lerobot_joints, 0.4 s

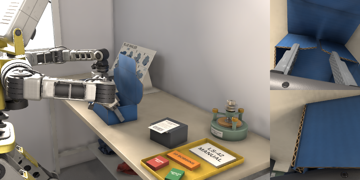R joints 83 22 -98 104 -129 87 -98, 483 -67 27, 49 -14 -86, -3 98 -18, 25. L joints 82 38 -79 93 84 -96 -34, 479 169 87, 1 -1 -100, 100 5 1, 58. Torso joints 338. Base. Camera -1 -1356 612, 38 87 -31, 92 -40 0
{"right_j1.pos": 83.0, "right_j2.pos": 22.4, "right_j3.pos": -98.4, "right_j4.pos": 104.0, "right_j5.pos": -128.9, "right_j6.pos": 86.5, "right_j7.pos": -98.4, "right_grip.pos": 23, "left_j1.pos": 82.5, "left_j2.pos": 38.0, "left_j3.pos": -79.3, "left_j4.pos": 92.5, "left_j5.pos": 84.4, "left_j6.pos": -95.9, "left_j7.pos": -33.7, "left_grip.pos": 53, "t1.pos": 338.4, "forward.pos": 0.0, "left.pos": 0.0, "turn_left.pos": 0.0}

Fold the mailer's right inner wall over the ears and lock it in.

{"right_j1.pos": 82.0, "right_j2.pos": 24.0, "right_j3.pos": -98.4, "right_j4.pos": 104.3, "right_j5.pos": -130.8, "right_j6.pos": 83.6, "right_j7.pos": -97.2, "right_grip.pos": 25, "left_j1.pos": 81.5, "left_j2.pos": 37.7, "left_j3.pos": -80.0, "left_j4.pos": 91.9, "left_j5.pos": 83.4, "left_j6.pos": -94.7, "left_j7.pos": -34.1, "left_grip.pos": 53, "t1.pos": 336.2, "forward.pos": 0.0, "left.pos": 0.0, "turn_left.pos": 0.0}
